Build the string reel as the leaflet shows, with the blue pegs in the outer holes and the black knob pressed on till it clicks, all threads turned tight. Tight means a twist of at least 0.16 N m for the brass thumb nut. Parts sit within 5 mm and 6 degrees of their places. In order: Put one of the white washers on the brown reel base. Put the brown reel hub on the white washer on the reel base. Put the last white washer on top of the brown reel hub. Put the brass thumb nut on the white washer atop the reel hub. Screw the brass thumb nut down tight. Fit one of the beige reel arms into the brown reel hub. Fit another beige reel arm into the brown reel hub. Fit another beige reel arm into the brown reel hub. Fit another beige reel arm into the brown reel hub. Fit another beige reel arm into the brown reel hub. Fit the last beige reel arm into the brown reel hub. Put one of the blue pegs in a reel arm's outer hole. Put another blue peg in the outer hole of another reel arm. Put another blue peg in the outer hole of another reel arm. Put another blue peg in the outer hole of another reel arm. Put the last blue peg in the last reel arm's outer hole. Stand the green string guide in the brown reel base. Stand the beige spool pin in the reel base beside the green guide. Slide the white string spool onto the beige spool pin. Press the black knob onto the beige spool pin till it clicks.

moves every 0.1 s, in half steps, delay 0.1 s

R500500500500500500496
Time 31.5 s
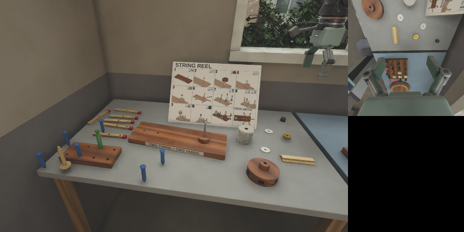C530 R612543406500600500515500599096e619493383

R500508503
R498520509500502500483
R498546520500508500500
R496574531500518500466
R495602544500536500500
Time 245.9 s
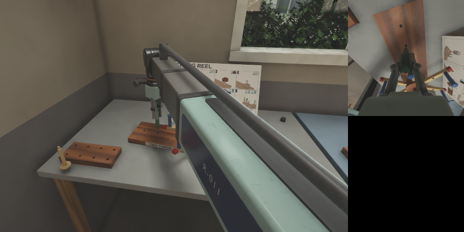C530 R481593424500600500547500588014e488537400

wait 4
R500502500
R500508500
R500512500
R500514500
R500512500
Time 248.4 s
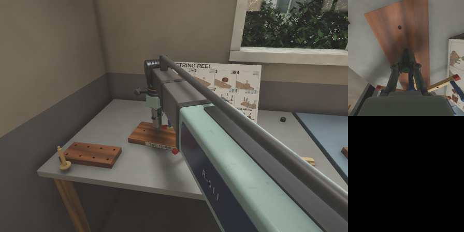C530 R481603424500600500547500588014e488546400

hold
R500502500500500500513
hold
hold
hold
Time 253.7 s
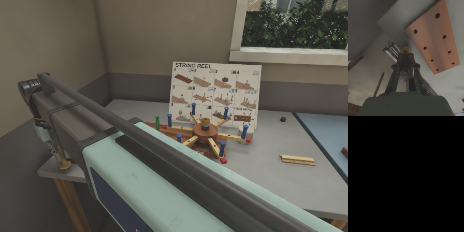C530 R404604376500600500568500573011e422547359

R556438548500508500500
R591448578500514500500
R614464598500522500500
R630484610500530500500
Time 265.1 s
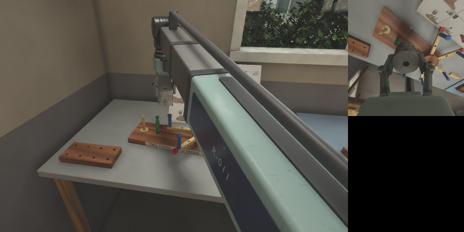C530 R486569428501600500593499537057e495516404

R383550507499502501500
R417550502
R448538501
R473522500
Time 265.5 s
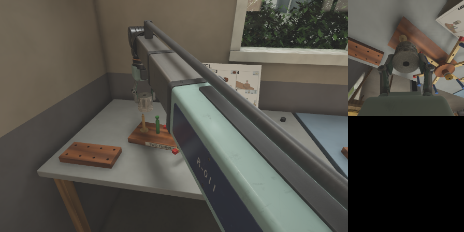C530 R468577429500600500593500536057e477523406

R489510501
hold
hold
hold
hold
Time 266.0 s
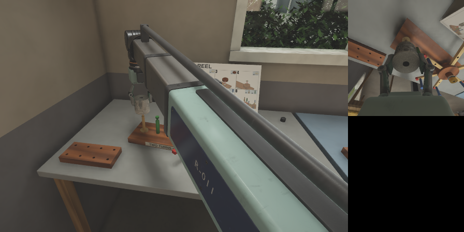C530 R465579429500600500593500536057e474525406

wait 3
R500508500
R499516501
R499522501
R499522501
R500528500
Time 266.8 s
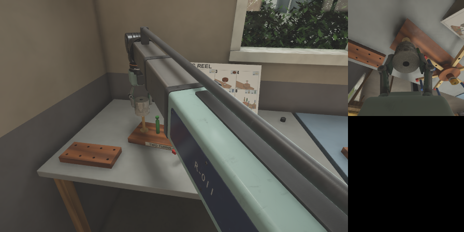C530 R465582429500600499593500536057e474528406

R500538500
R500558500
R500572500
R500578500
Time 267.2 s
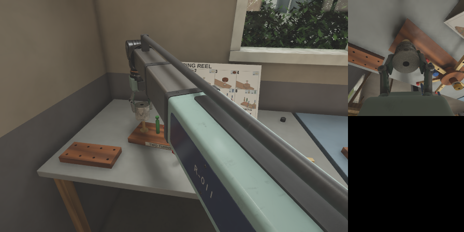C530 R465588429500600499593500536057e474532406

R500576500
R500560500
R500542500
R500522500
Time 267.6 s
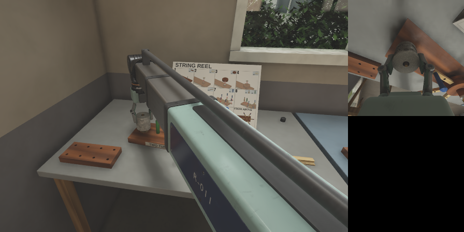C530 R465600429500600499593500536057e474543406

hold
hold
hold
R500500500500500500514
hold
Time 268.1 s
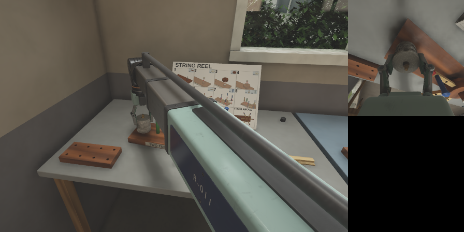C530 R465602429500600500593500536057e474545406

hold
hold
hold
R500486500
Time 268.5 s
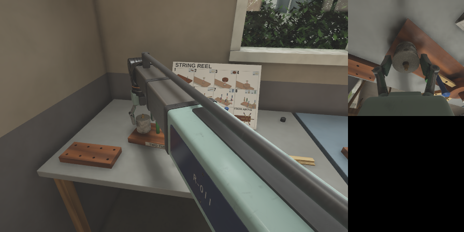C530 R465602429500600500593500536071e474545406

R501468499
R501434499
R503404500500500500496
R530392503500502500500
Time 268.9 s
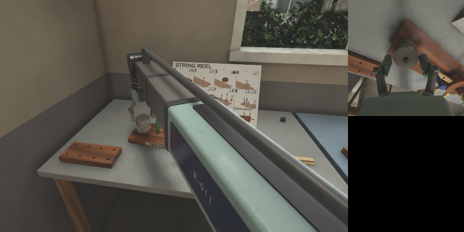C530 R465596429500600500593500536071e474541406

R565402505500502500490
R612430507500506500500
R645456510500508500496
R663480511500514500500
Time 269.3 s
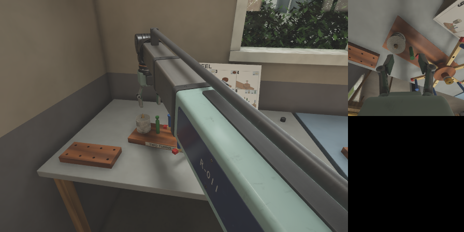C530 R480580430500600500594500534057e487526407

R673492512500518500494
R676500512501524499500
R676502512501526499496
R676504512501528499500
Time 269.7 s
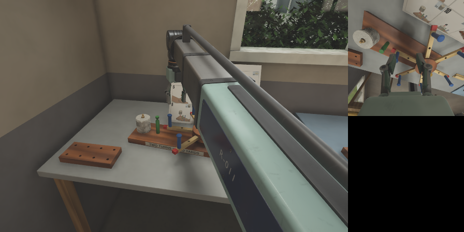C530 R504579432499600500597501525048e505525407

R676506512499530499495
R676506512499532499500
R676506512499532499497
R676508512501530499500
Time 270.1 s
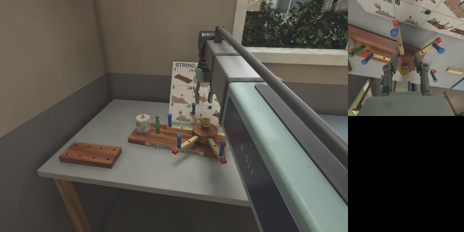C530 R533580434500600500600501508039e530526409

R676510512501530499500
R676514512501530499500
R675520513500532500500
R673526515500532500500
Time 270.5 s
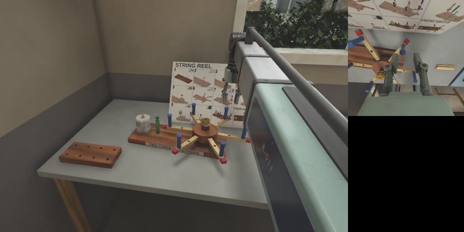C530 R565582436499600500599501489038e561528411

R672534516499530499500
R671540517500530497500
R669544522500530497500
R664548533501530499500
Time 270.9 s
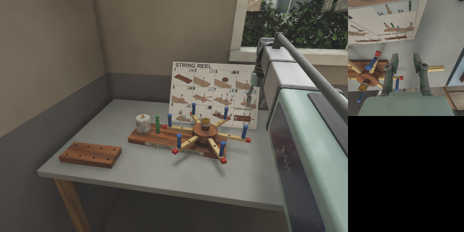C530 R589587438500600500596500474038e579532414

R659554548500526500500
R653562561500522500500
R646564571500518500500
R631564573501514499500
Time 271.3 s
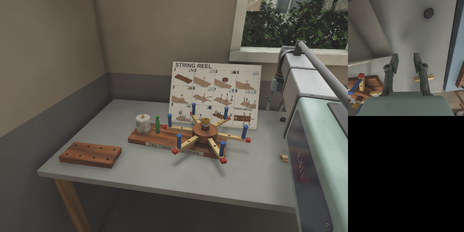C530 R615596446499600500592501460038e603539422

R615558570
R588546555
R561532540499502499500
R536518522
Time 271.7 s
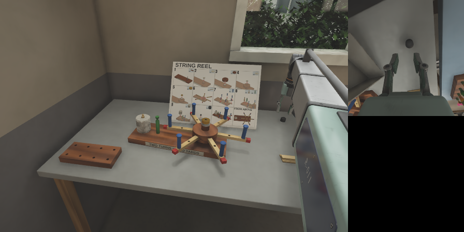C530 R633606457500600500590500456038e621547433

hold
hold
hold
hold
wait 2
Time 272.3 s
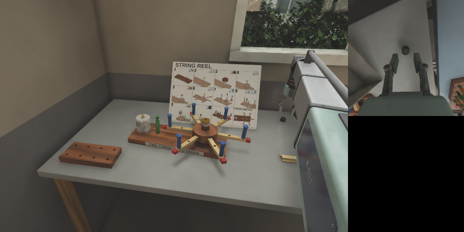C530 R636607459500600500589500455038e625549437

R499510501
R499524501
R499542501
R500552500
R500550500
